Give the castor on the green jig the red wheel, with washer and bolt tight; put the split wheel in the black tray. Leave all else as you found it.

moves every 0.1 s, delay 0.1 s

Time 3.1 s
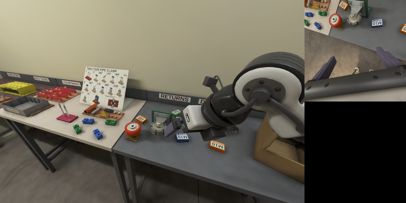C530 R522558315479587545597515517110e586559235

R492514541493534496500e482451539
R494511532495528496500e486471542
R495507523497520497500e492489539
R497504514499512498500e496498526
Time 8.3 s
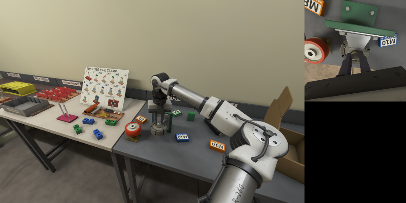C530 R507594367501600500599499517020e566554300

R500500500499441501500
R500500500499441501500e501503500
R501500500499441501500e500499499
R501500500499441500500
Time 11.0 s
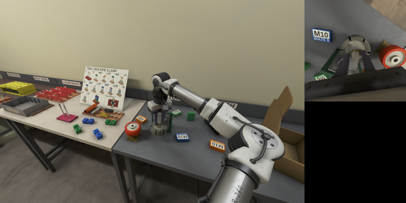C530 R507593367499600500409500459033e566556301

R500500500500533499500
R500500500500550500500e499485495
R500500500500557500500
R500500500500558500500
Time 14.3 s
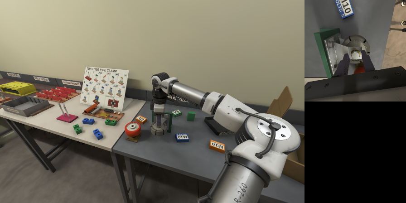C530 R507593367500600500490500400033e564545297

hold
hold
hold
hold
R500500500500488500500
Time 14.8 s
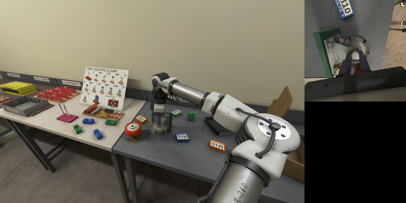C530 R507593367500600500490500400020e564545297

R500500500500466500500
R500500500500449500500
R500500500500442500500
R500500501500441500500
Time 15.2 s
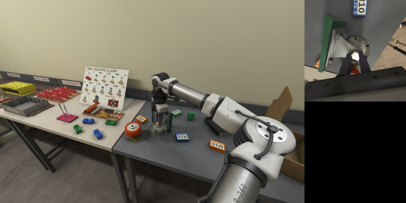C530 R507593367500600500538500408020e565548298

R500500501500441501500
R500500501500442501500
R500500501500442501500e500502501
R500500501500441501500
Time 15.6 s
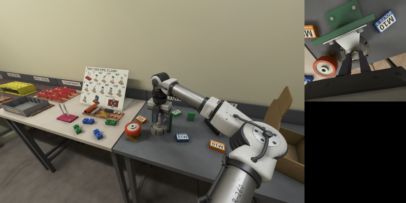C530 R507593367500600500593500464020e565554300

R500500501500441501500e500500500
R500500501499442501500e500498499
R500500501499442500500
R500500501500441500500e500502501
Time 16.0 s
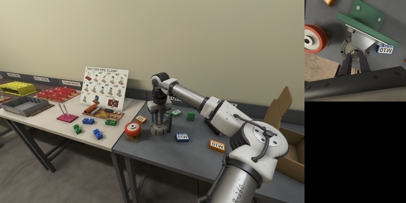C530 R507593367500600500590500543020e565553300

R500500501500441501500e500498499
R500500501499442500500
R500500501499442500500e499500501
R500500501499441501500e500498499
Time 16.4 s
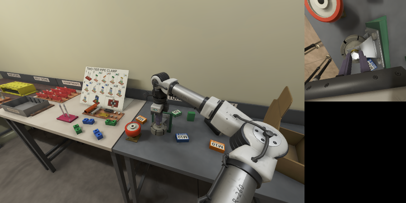C530 R507593367500600500531499595020e565554300

R500500500500441500500
R500500500499442500500e500502501
R500500500499442500500e500500500
R500500500500441500500
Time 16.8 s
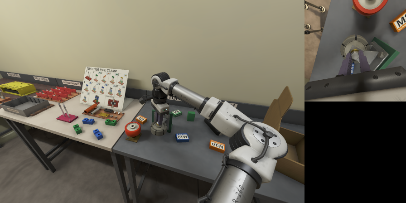C530 R507593367500600501452500588020e566554300

R500500500499441500500e499500501
R500500500499441500500e499496499
R500500500500442500500
R500500500500442500500
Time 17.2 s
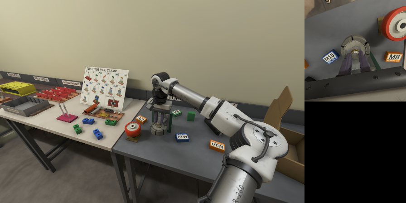C530 R507593367500600500403500525020e566554300

R500500500499441500500
R500500500499453500500
R500500500500475500500
hold
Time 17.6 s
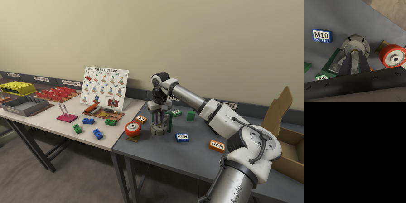C530 R507593367500600500410500457020e566558301

hold
R500500500499500500513
hold
hold
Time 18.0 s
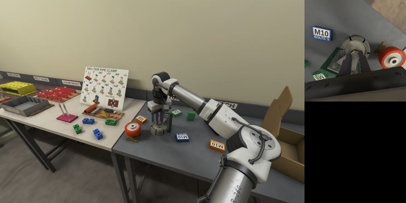C530 R507593367500600500411500454020e566558302

R500500500500500500500
hold
hold
R500500500500504500500
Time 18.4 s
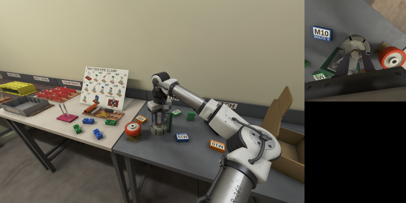C530 R507593367500600500411500454033e566558302

R500500500500522500500
R500500500500543500500
R500500500500555500500
R500500500500558500500e499483494
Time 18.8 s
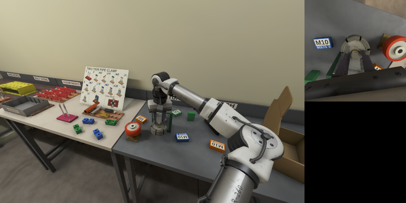C530 R507593367500600500400500491033e566556301

R500500500500558500500
R501500500500558500500
R500500500500558500500
R500500500500558500500
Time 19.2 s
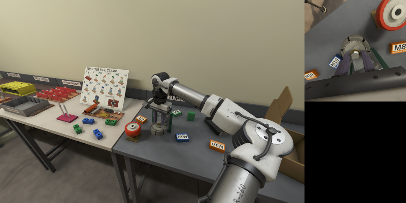C530 R507593367500600500425500566033e565550299

R500500500500558500500
R500500500500558500500e498491497
R500500500500558500500e499496499
R500500500500558500500e500498499
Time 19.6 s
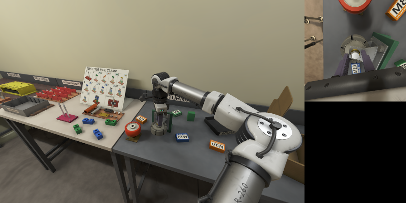C530 R507593367500600500495500600033e564545297

R500500500500558500500e500502501
R500500500500558500500
R500500501500558500500e501503501
R500499500500558499500e500500500
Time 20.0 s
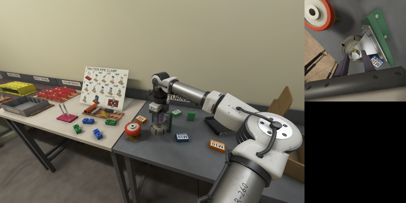C530 R507593367500600500569500573033e564544297

R500500500500558500500e501504502
R500500500500558499500e500500500
R500500500500558500500
R500500500500558500500e500499499
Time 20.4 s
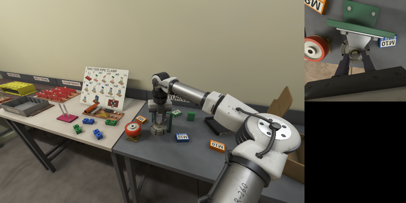C530 R507593367500600500600500501033e564545297

R500500500500559500500e500500500
R500501500500558500500e500503502
R500500500500558499500e500500500
R500500500500558500500e499499500
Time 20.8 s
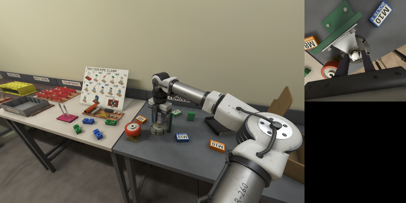C530 R507593367500600500570500428033e564544297

R500500500500558500500e500502501
R500500500500554500500
R500500500500536500500
hold
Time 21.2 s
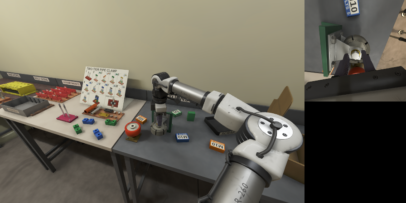C530 R507593367500600500501500400033e564544297

hold
R500500500500500500467
hold
hold
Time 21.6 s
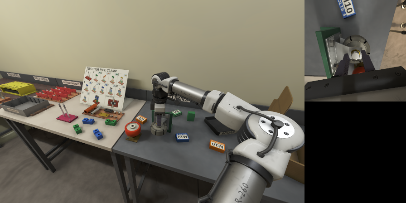C530 R507593367500600500495500400031e564543296

hold
R500500500500496500500
R500500500500477500500
R500500500500457500500e503516507
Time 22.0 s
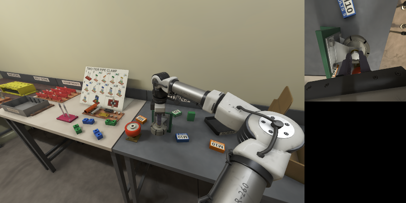C530 R507593367500600500499500400020e564543296

R500500500500445500500
R500500500500442500500
R500500500500442500500
R500500500500442500500
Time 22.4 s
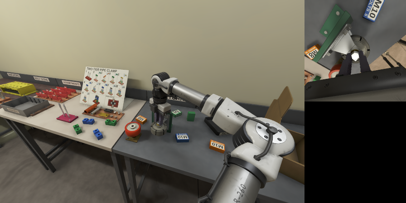C530 R507593367500600500567500426020e565549298

R500500500500442500500
R500500500500442500500e500502501
R500500500500442500500
R500500500500441500500e500501500
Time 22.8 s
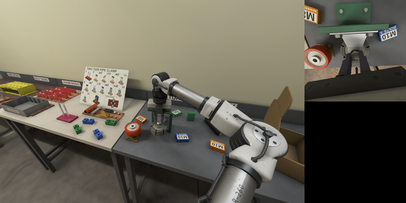C530 R507593367500600500600500497020e565554300

R500500500500441500500e500498499
R500500500500442500500
R500500500500442500500e500502501
R500500500499442500500e500498499
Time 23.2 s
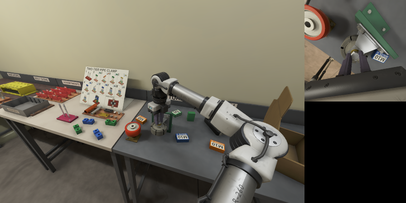C530 R507593367500600500571499570020e565553300

R500500500500442500500
R500500500500442500500e500502501
R501500500499441500500e499496499
R500500500499441500500
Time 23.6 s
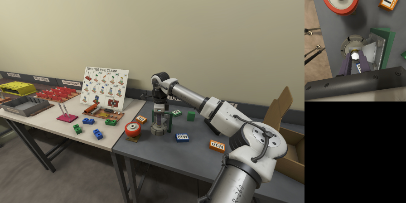C530 R506593367500600501498499600020e566554300

R500500501500442500500e500503501
R500500501499442500500e500498499
R500500501499442500500
R500500501500442500500e500504502
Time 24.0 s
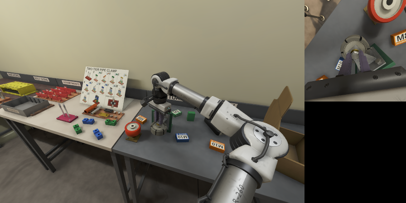C530 R506593367500600500426500568020e565553300

R500500501500442500500e499498500
R500500501500442500500
R500500501500442500500
R500500501500445500500
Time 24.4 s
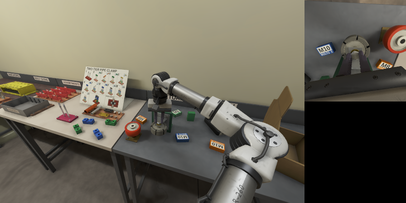C530 R507592367500600500400500494020e566554300

R500500501500464500500
R500500501500485500500
hold
hold
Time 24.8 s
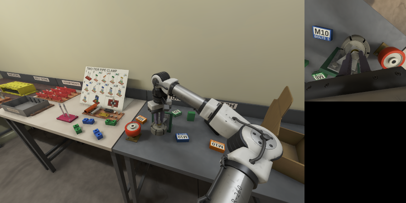C530 R507592367500600500412500453020e566557301

R500500501500500500513
hold
hold
hold
hold
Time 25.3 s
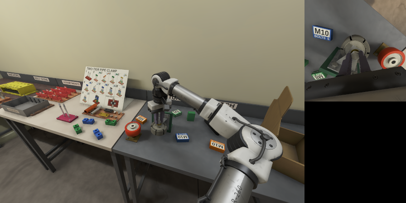C530 R507592367500600500412500453026e566557301

hold
R500500500500504500500
R500500500500523500500
R500500500500543500500e499486496
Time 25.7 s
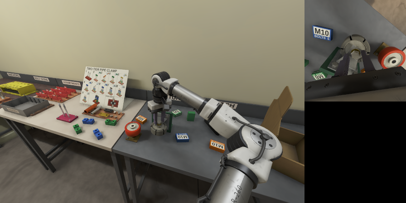C530 R507592367500600500411500455033e566557301

R500500500500555500500
R500499499500558500500
R500500500500558500500
R500500500500558500500
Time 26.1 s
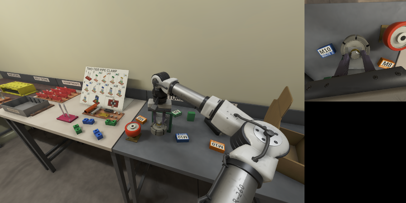C530 R507593367500600500402500520033e565552299

R500500500500558500500
R500500500500558500500
R500500500500558500500e498491497
R500500500500558500500e499496499
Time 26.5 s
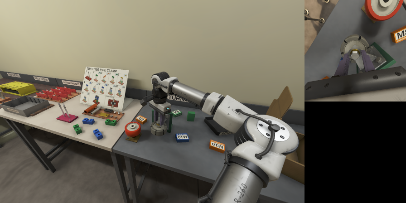C530 R507593367500600500447500585033e564546297

R500500500500558500500
R500500500500558500500e500500500
R500500500500558500500
R500500500500558500500e501503501
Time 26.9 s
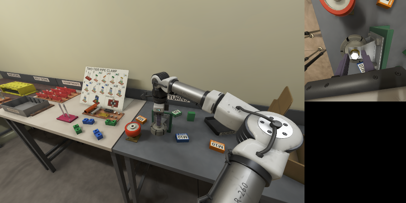C530 R507593367500600500524500597033e564544297

R501500500500558500500e500501500
R500500500500558500500e500500500
R500500500500558499500e500501501
R499499500500558499500
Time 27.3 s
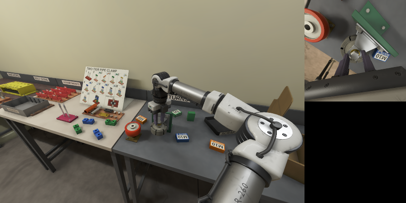C530 R507593367500600500587500550033e564544297

R500500500500558500500e501504501
R501500500500558500500
R500501500500558500500e501504501
R500500500500558499500e500501501
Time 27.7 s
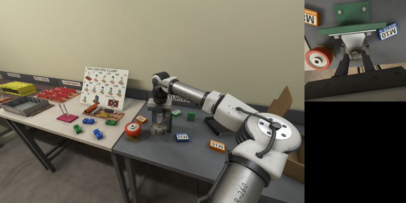C530 R507593367500600500596500472033e564544297

R499500500500558500500e500501500
R500500500500558500500e500501500
R500500500500559500500
R500500500500555500500e499497500
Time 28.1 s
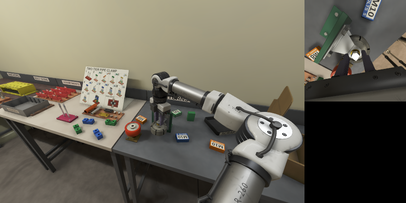C530 R507592367500600500547500412033e564544297

R500500500500536500500
R500500500500515500500
hold
R500500500500500500467
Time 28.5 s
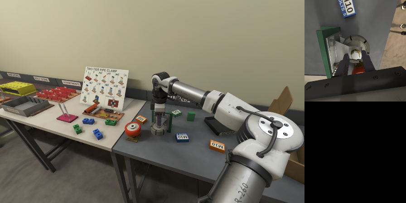C530 R507593367500600500496500400033e564543296

hold
hold
hold
hold
hold
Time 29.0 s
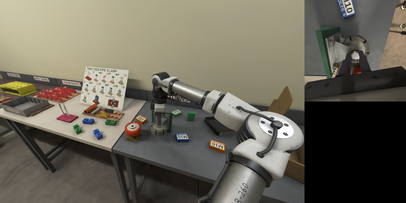C530 R507593367500600500496500400021e564543296

R500499500500496500500
R500499500500477500500
R500499500500457500500e503515506
R500499500500445500500
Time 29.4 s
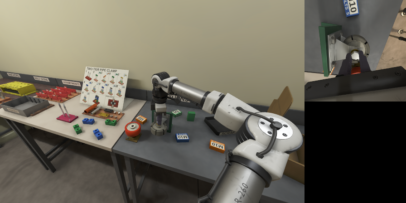C530 R507593367500600500516500401020e564544297

R500499500500442500500
R500499500500442500500
R500499500500442500500
R500498500500442500500e500507503
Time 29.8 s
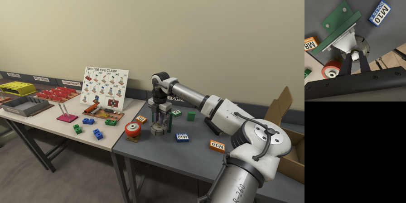C530 R507593367500600500581500442020e565551299

R500498500500442501500e500500500
R500498500500442501500
R500498500500442500500e500500500
R500498500500442501500e500498499
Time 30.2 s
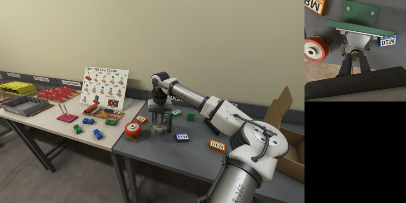C530 R507593367500600500598500518020e565553300

R500498500500442501500
R500498500500442501500e500500500
R500497500500442501500e499498500
R500497500500442501500
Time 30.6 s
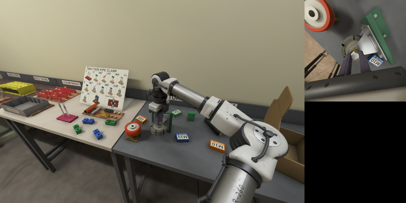C530 R507592367500600500555499584020e565553300

R500497500499442500500e499500501
R500497500499442500500e499497500
R500497500499442501500
R500497501499442500500e499499501
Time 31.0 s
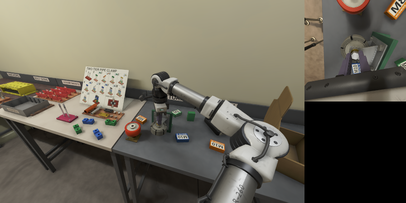C530 R507592367500600501478499598020e565553300

R500497500499442500500e499497500
R500497500499442500500
R500496500499442500500e498495500
R500496501499442500500e498495500
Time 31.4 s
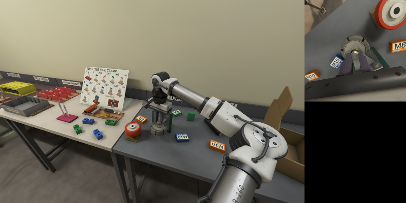C530 R507592367500600501414500552020e566554300

R500496501499442500500e498500502
R500496501499442500500
R500496500500446500500
R500496501500464500500
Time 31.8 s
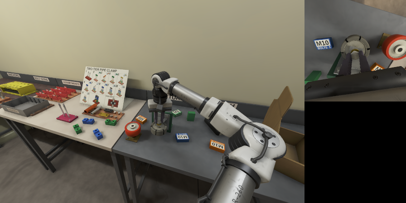C530 R507592367500600500403500475020e566555300

hold
hold
R500496501500500500500
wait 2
R500496501500501500513
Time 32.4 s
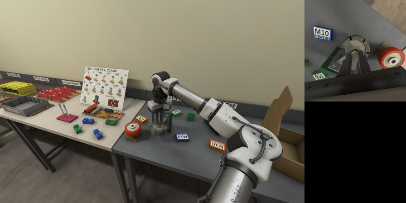C530 R507592367500600500411500454020e566557301

hold
hold
hold
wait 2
R500501499500512500500
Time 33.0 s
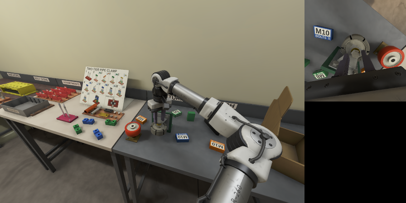C530 R507591367500600500411500454033e565557301

R500501499500533500500
R500501500500551500500
R500500500500557500500
R500500500500558500500
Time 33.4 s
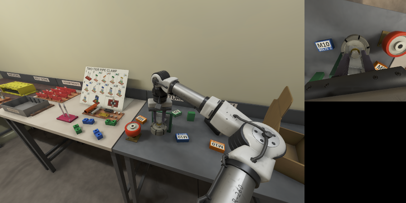C530 R507591367500600500400500501033e565554300

R500500500500558500500
R500500500500558500500
R501500500500558500500e497481493
R500500500500558500500
